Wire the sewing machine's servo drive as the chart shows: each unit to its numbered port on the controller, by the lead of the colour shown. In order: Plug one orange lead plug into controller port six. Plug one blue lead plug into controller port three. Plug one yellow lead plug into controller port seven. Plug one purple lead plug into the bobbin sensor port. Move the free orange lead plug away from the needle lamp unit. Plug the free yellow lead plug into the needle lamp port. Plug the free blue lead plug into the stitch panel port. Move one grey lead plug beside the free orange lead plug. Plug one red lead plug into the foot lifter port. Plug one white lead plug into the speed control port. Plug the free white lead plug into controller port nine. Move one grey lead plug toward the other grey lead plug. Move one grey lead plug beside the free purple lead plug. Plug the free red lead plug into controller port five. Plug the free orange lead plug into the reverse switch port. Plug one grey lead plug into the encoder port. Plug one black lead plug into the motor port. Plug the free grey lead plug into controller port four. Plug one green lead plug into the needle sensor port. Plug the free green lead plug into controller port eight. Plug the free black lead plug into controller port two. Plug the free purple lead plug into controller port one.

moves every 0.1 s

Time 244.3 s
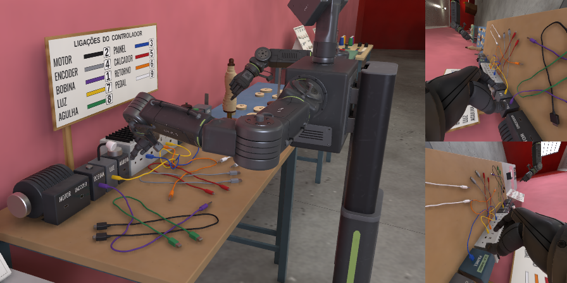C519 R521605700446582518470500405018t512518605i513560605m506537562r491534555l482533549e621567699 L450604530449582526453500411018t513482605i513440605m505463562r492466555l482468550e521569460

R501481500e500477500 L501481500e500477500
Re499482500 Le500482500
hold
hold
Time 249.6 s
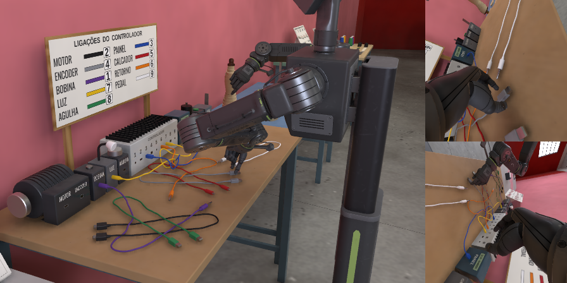C519 R521600700446582517470500405018t512518605i513560605m506537562r491534555l482533549e621560699 L519655627475597496526502403018t513482605i513440605m505463562r492466555l482468550e488597549

L499509498
hold
L500502499
hold
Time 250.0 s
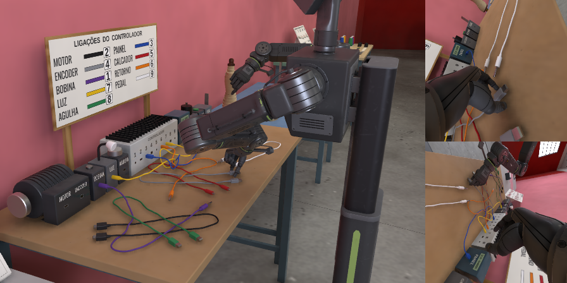C519 R521600700446582517470500405018t512518605i513560605m506537562r491534555l482533549e621560699 L519657627474596495526502403018t512482605i513440605m505463562r492466555l482468550e488597549

Lt501499500
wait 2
Lt501494500i500505500
hold
Li500505500
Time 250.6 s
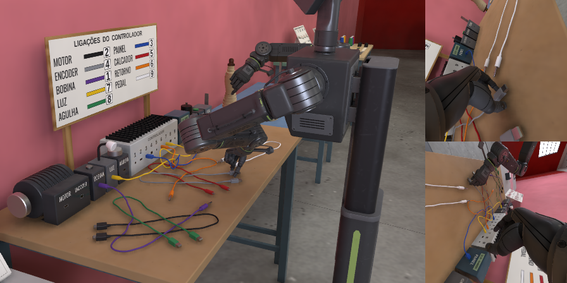C519 R521600700446582517470500405018t512518605i513560605m506537562r491534555l482533549e621560699 L519657627474596495526502404015t512481605i513444605m505463562r492466555l482468550e488597549

Lt501493499i500505500
Lt501492499i500505500
Li500505500
Li500505500
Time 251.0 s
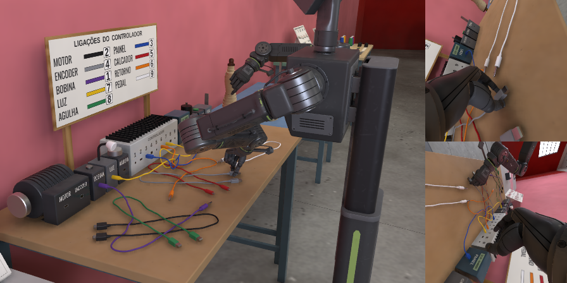C519 R521600700446582517470500405018t512518605i513560605m506537562r491534555l482533549e621560699 L519657627474596495526502403008t511477605i513449606m505463562r492466555l482468550e488597549

Lt502494500i501505500
Li501506500
Lt502496499i501505498
Lt502490497i502510496m500500498r500500499l500499499
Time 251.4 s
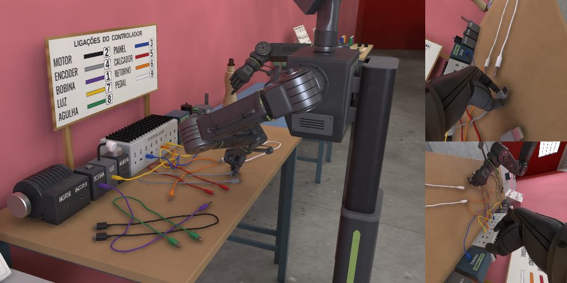C519 R521600700446582517470500405018t512518605i513560605m506537562r491534555l482533549e621560699 L519657627474596496526503403006t511476605i513451606m505463562r492466555l482468550e488597549

Lt503485495i503515494m500500497r500500497l501500498
Lt503484494i502514494
Lt503483495i502515494m500500497l501500498
Lm500500497r500500498l500500498
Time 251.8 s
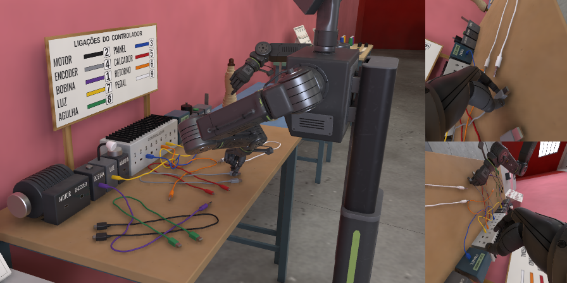C519 R521600700446582517470500405018t512518605i513560605m506537562r491534555l482533549e621560699 L519657627474596496526503403004t511475604i513453605m505463559r492466553l483467547e488598549

Lt503484495r500500498l500500498
Lt503481494i503517493m500500497r500500498l500500498
Lt503479492i503519491r500500498e507516490
L501501499t503478492i503520491m500500498r500500498l500499498e515531481
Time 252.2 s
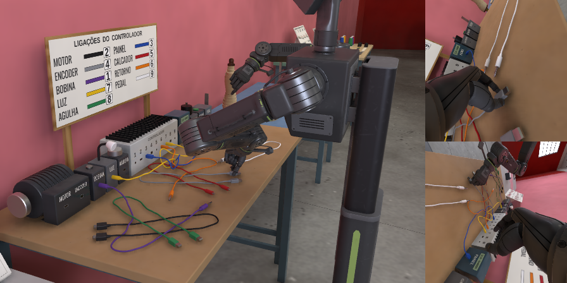C519 R521600700446582517470500405018t512518605i513560605m506537562r491534555l482533549e621560699 L518657627474596496526503404004t511474604i515453605m505463555r492467550l482467545e489598549

Lt504478492m500500498r500499498e524543475
Li502520491m500500498e530546474
L501501498500500500500e534545475
L499499497e530536480
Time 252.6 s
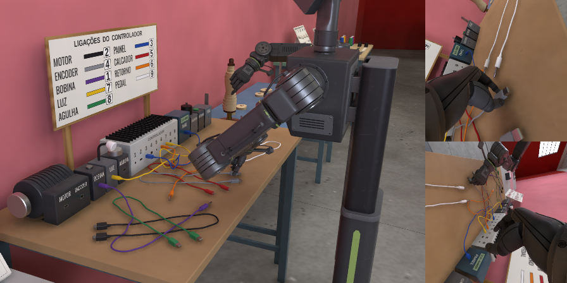C519 R521600700446582517470500405018t512518605i513560605m506537562r491534555l482533549e621560699 L519657627474597496526502403004t510474604i514453605m506463553r492466548l482466544e497612541

L497494495500502500500t506478492m500499499r499499499l500499499e514517486
L496487493500504500500e499501490
L494480491500507500500t505483495i503515494
L492479487500511500500t503489497i502509497r500499499
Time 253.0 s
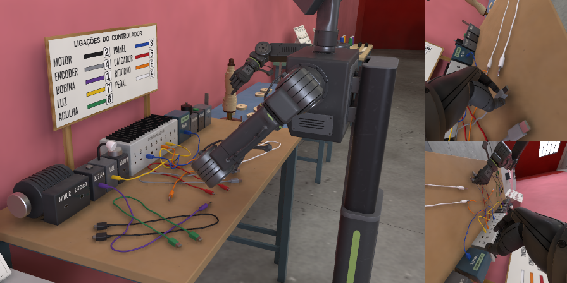C519 R521600701446582517470500405018t512518605i513560605m506537562r491534555l482533549e621560699 L517653625474597497521502402004t513474604i515452606m506462553r491465547l482465543e500616537

L488483482500515500500i501510496l500499500
L485488478500519500500t501487496i500513495
L483491475500522500500t502485495i502515494
L482492474501523500500t501483494i503517493
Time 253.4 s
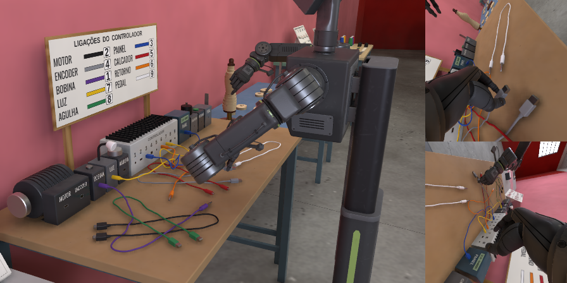C519 R521600700446582517470500405018t512518605i513560605m506537562r491534555l482533549e621560699 L513649618474597502500502400005t513474604i514452606m506462553r491464547l482464543e493609527

L482494474501523500500t502481493i504519491
L482496474500523500500t502479492i504521490
L482498474500523499500
L482499474500523499500i504520491
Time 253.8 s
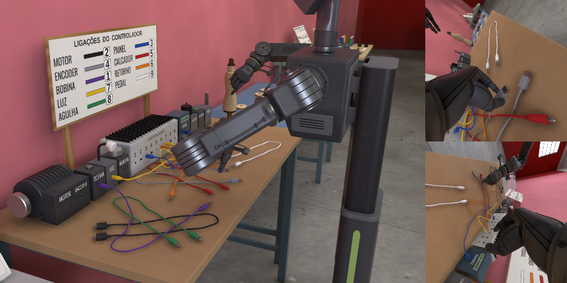C519 R521600700446582517470500405018t512518605i513560605m506537562r491534555l482533549e621560699 L508648611475596508476502403004t513474604i513452605m506462553r491464547l482464543e488599515

L481500473500523499500
L480500473500523499500
L480500474500523499500
L481499475500523499500
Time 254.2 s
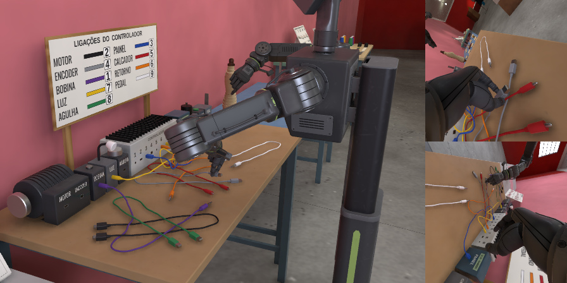C519 R521600700446582517470500405018t512518605i513560605m506537562r491534555l482533549e621560699 L501648602479597515449502414004t513474604i513452605m506462553r491464547l482464543e484587507

L480499475500522500500
L480499475500522500500
L480500474500523500500
L481500474500523499500
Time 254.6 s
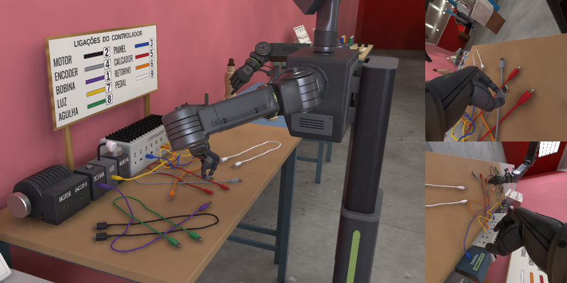C519 R521600700446582517470500405018t512518605i513560605m506537562r491534555l482533549e621560699 L495648595483597519431502428004t513474604i513452605m506462553r491464547l482464543e483578503

L481502474501523499500
L482503475501523499500
L482505475501524500500
L482507475500523500500
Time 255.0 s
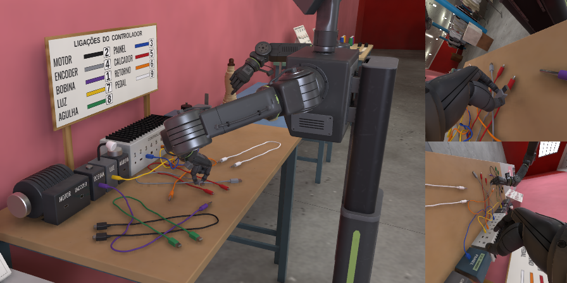C519 R521600700446582517470500405018t512518605i513560605m506537562r491534555l482533549e621560699 L489649586490596524413503451004t513474604i513452605m506462553r491464547l482464543e484579500

L483509476500522500500t501479492i504521490
L485513478500520500500
L487518482500517500500
L490520486500513500500
